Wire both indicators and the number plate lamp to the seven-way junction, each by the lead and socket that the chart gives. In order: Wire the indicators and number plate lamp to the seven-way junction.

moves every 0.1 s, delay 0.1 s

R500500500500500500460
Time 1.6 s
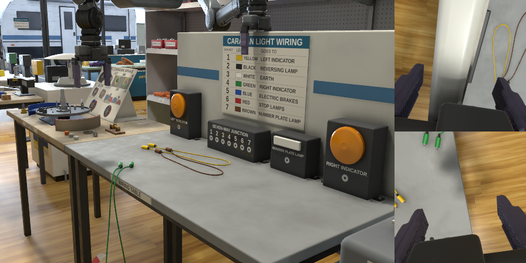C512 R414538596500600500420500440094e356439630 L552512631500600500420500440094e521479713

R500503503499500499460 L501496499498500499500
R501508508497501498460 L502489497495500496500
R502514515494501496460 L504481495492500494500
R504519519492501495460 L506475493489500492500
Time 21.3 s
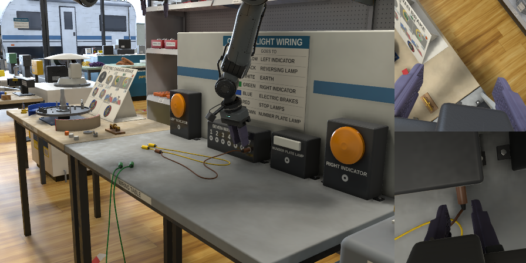C512 R537586602525594521565500424031e540462541 L449473759499586551599509486094e390456670

R471491510500482500500
R472496512500482500500
R472497512500481500500e501501508
R473497512500481500500
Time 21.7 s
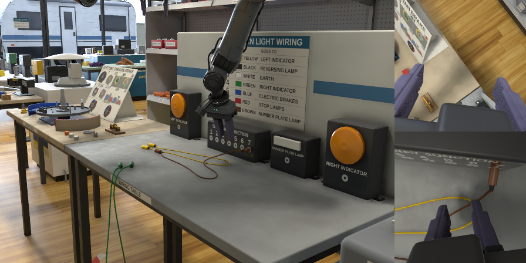C512 R523582607518594528585499448031e541460542 L449473760499586551599510486094e390456670

R474497512500482500500
R473498511499482501500
R472499511500481501500
R473500512500481500500
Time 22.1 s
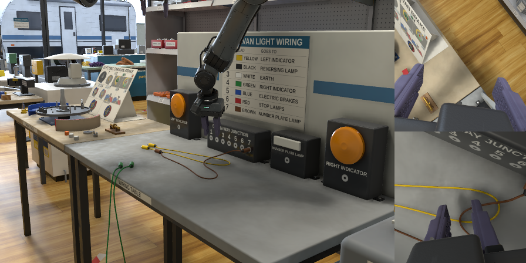C512 R510581612508595532597500474031e540462545 L449473760499586551599510486094e390456670

R473500511500482500500
R472500512500482500500
R473502510500482500500e497506516
R473503510500482500500
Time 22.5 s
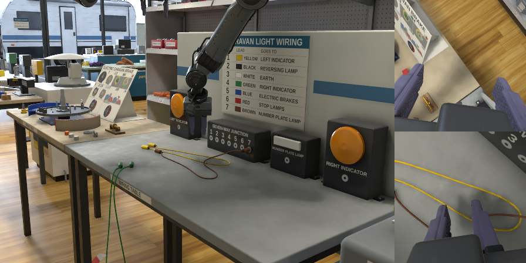C512 R498581616500595533600500502031e539465551 L449473760499586551598510486094e390456670

R473503511500481500500
R473504510500481500500
R473504511500482500500
R473504511500482500500
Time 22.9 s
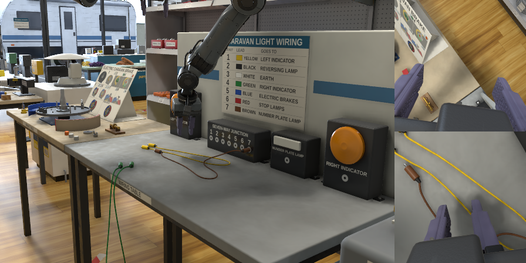C512 R486583621491595531595499531031e536469558 L449473759499586551598510486094e390456670

R473505510500482500500e493507522
R473506510500482500500e492506524
R473506510500481500500
R475508509499483500500
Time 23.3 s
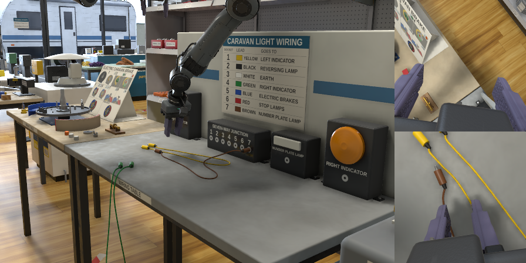C512 R475585625483594528585499553031e534471565 L449473760499586551599510486094e390456670

R479511508499487500500
R485511507500491500500
R493510504
R498506501500499500500
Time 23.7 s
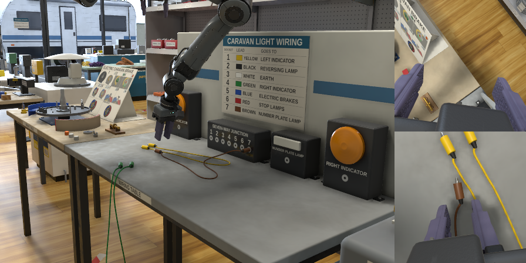C512 R467590628479595524574499568031e528476574 L449473760499586551598510486094e390456670

R499502500
hold
hold
hold
R499506502500500500490
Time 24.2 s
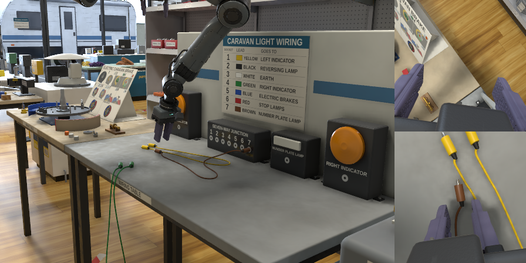C512 R467591628479595524574499568031e527476574 L449473760499586551599510486094e390456670

R497513503
R495517504
R496518504
R496516505
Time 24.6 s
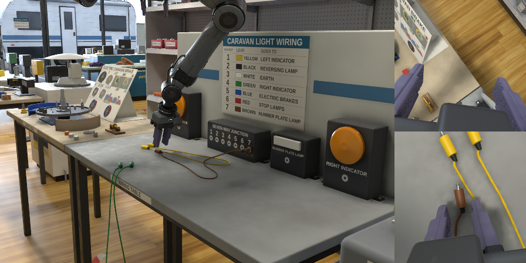C512 R465598630479595524573500568021e523480576 L449473760499586551599510486094e390456670

R497514504
R498511503e493504506
R498508502
R499505501
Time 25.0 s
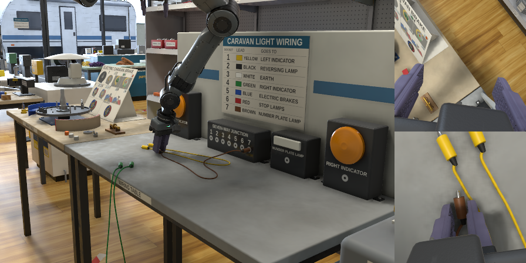C512 R464603631478595524573500568021e520483578 L449473760499586551599510486094e390456670

R499503500
hold
hold
R500500501500500501480
hold
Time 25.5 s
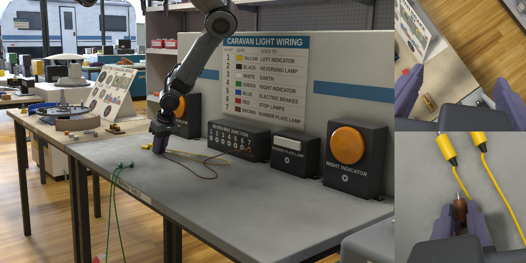C512 R464604631478595524573500568021e519483579 L449473760499586551599510486094e390456670

hold
hold
hold
hold
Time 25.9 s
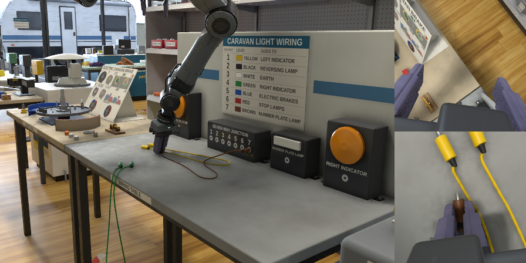C512 R464604631478595524573500568013e519483579 L449473760499586551599510486094e390456670

R500488499
R503475498500501500500
R516470491500507499500
R527472482500513500500
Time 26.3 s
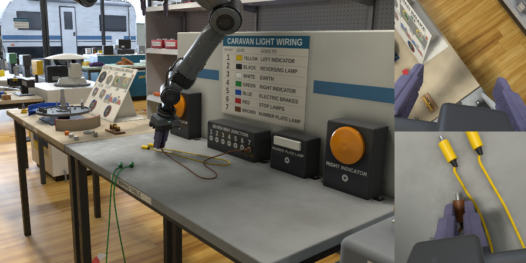C512 R466595630480595525577499564013e525479575 L449473760499586551598510486094e390456670

R534479476500517500500e525481467
R536487475500518500500e521482467
R537490475500519501500e517483465
R538491473500519500500e514483465
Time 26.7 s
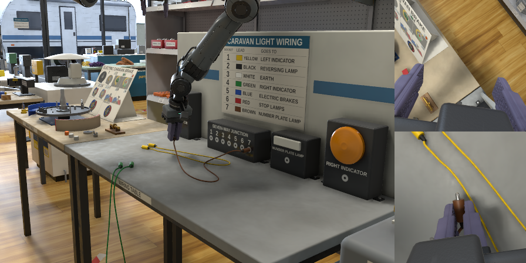C512 R480588621486595529589500545013e533473564 L449473760499586551599510486094e390456670

R538491473500519500500e512482466
R537491474500519500500e510482468
R538491475500519500500e509481470
R539491475501518500500e507481472
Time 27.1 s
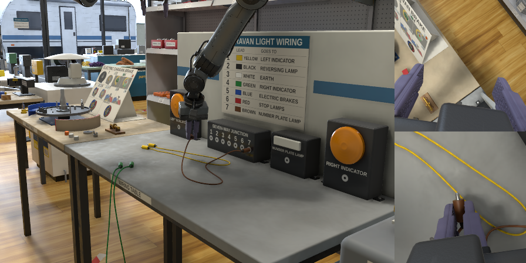C512 R500583608496595532599500513013e540462546 L449473760499586551599510486094e390456670

R538492474500518500500
R537493473500519500500
R537493474500519500500
R538494473500518500500
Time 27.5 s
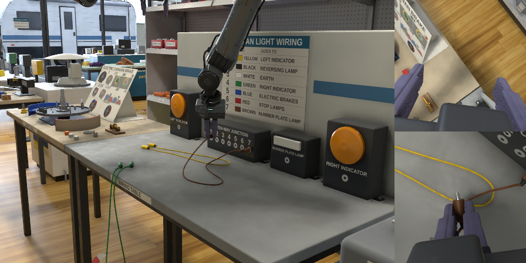C512 R517580596505595532599500484013e542454534 L449473760499586551599510486094e390456670

R539494474500519500500
R538495473500519500500
R537495473500518500500
R537496473500518499500
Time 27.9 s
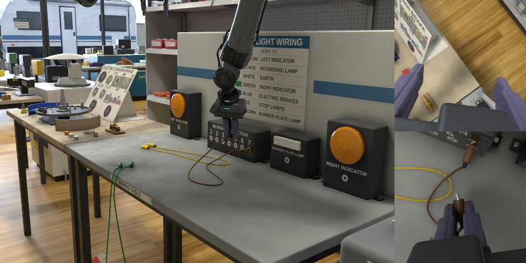C512 R534577585514595529590500457013e542447526 L449473760499586551598510486094e390456670

R538496474500519499500
R537496473500519500500
R538496472500519500500
R537496474500518500500
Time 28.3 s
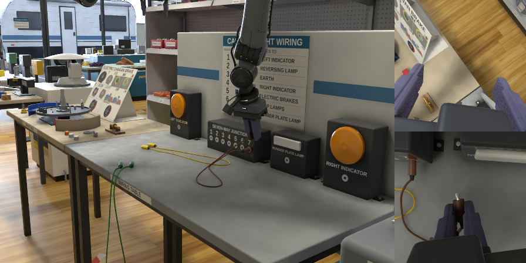C512 R551576573522594524574500432013e542442522 L449473759499586551599510486094e390456670

R534497481500515500500
R528500489500511500500
R519501496500506500500
R510501501500502500500
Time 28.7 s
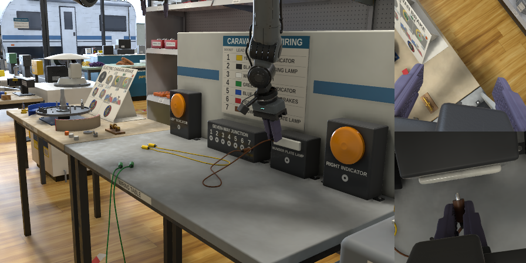C512 R563575567526594520561500421013e542440521 L449473760499586551599510486094e390456670

R504501502
hold
hold
R500509500
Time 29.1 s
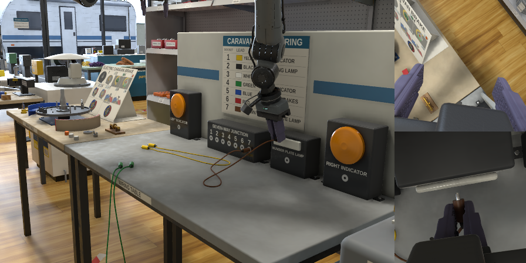C512 R564575568526594520560500420013e542441521 L449473760499586551598510486094e390456670

R500519500
R499527500e501521516
R501529501
R503528503
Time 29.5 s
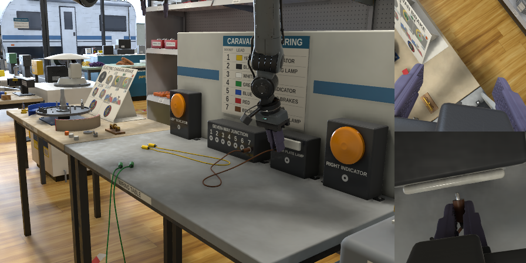C512 R565586568526594520561500420013e542449527 L449473760499586551599510486094e390456670

R503527501
R504517502
R505506503
R505501503
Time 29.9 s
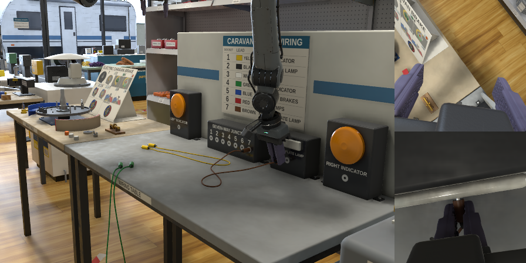C512 R566594569526594520561500420013e541456532 L449473760499586551598510486094e390456670

R503500503
R503500503
R504500502
R504499503
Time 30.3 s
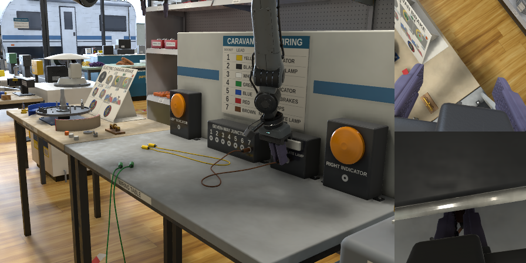C512 R568594570526594520561500420013e541457532 L449473760499586551599510486094e390456670

R504499503
R507498504
R508497505
R509497507
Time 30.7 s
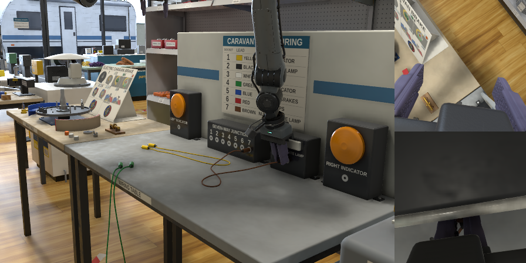C512 R569594571525595519561500421013e541457533 L448473759499586551598510486094e390456670

R511497508
R513497509
R514497509
hold
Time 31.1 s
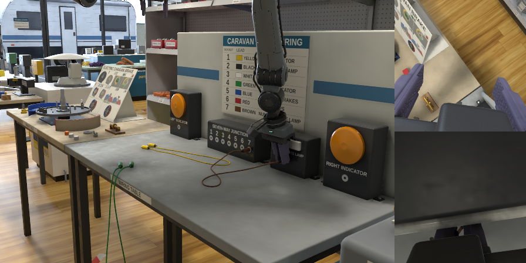C512 R570594572524595519561500421013e541457534 L448473759499586551598510486094e390456670

hold
R507497505
R504497502
R500498500
